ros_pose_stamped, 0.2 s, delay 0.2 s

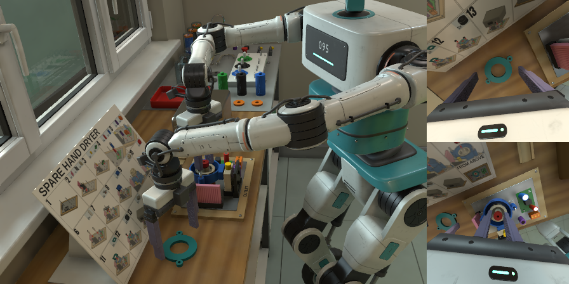R 474 -59 108, 0 0 -100, -86 -52 0, 34. L 607 140 39, -1 0 -100, -80 -59 0, 118. Base. Camera 712 955 764, -22 -84 -50, -95 30 -8
right_pose: {position: {x: 0.4741, y: -0.0586, z: 0.1077}, orientation: {x: 0.871, y: -0.491, z: 0.001, w: 0.002}}
right_gripper: {position: 0.0337}
left_pose: {position: {x: 0.6073, y: 0.1403, z: 0.0390}, orientation: {x: 0.893, y: -0.450, z: -0.003, w: 0.000}}
left_gripper: {position: 0.1183}
base: {forward: 0.0000, left: 0.0000, turn_left: 0.000}

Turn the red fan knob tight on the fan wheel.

right_pose: {position: {x: 0.4743, y: -0.0586, z: 0.1080}, orientation: {x: 0.995, y: -0.096, z: 0.002, w: 0.001}}
left_pose: {position: {x: 0.6072, y: 0.1404, z: 0.0391}, orientation: {x: 0.893, y: -0.450, z: -0.003, w: 0.000}}
